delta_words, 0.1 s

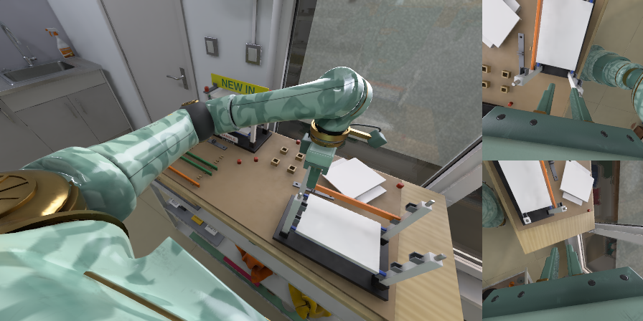R 457 207 105, 23 91 35, 50 -42 76, 16. L 181 344 283, 7 100 -4, -51 0 -86, 30. Base. Head 34 45. Camera 641, 0 71 71, 100 0 0

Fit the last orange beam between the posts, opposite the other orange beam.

R right 0 tipaway 0 L left 48 up 13 away 26 tipnear 1 tipright 1 open 2 B500500500
